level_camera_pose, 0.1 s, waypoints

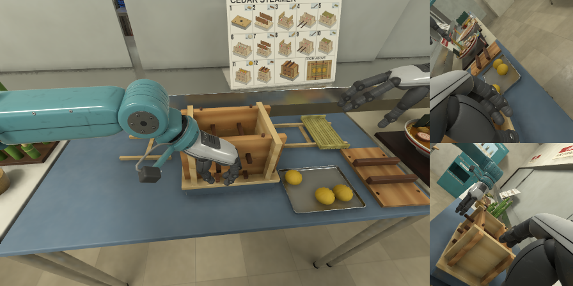R 339 241 340, -40 91 4, -91 -41 9, 96, tips 15 -12 123, 24 101 126, 7 106 126. L 9 346 237, 3 100 5, -99 4 -13, 18, tips 15 -31 125, 25 -64 125, 6 -64 125. Base. Head -5 45. Camera 498, 0 70 71, 100 0 0
R585560335460591504409459509096t500500500i500500500m500500500 L502587309503600505401504487018t500500500i500500500m500500500 B500500500 E500500

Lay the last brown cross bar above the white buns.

R585560335460591505409460509096i500504499 L499587309503600504401503486018i499500500 E495503
